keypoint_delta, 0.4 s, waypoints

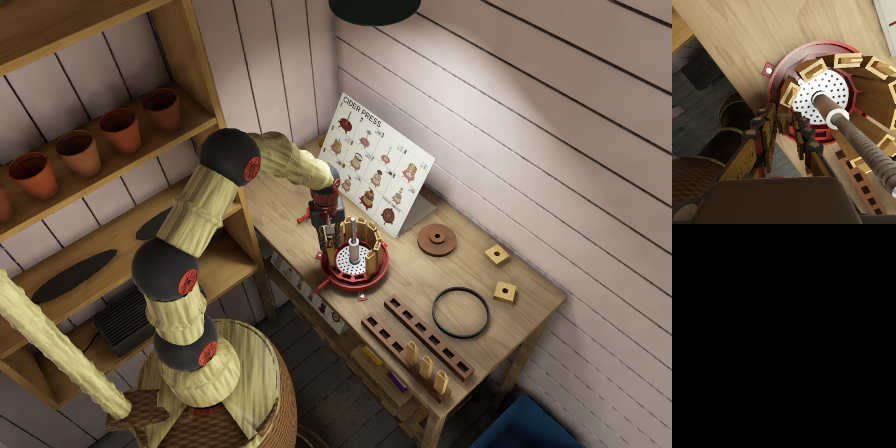R -83 1301 932, 0 100 -1, 98 0 18, 22. Base. Camera 1442, -4 79 61, 100 5 0

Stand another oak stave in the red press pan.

R500449499494500499507500501
